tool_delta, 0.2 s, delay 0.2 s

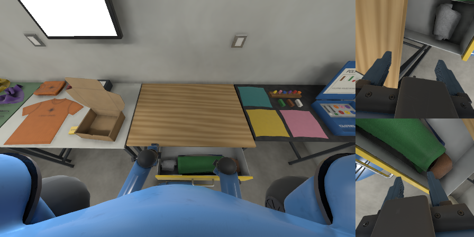R 250 765 153, 16 98 15, 62 -22 75, 49. L -133 723 229, 0 92 39, -1 39 -92, 89. Base. Head 0 56. Camera 1601, 0 83 56, 100 0 0

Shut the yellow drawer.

R508449497502505467492 L471483485508499500503
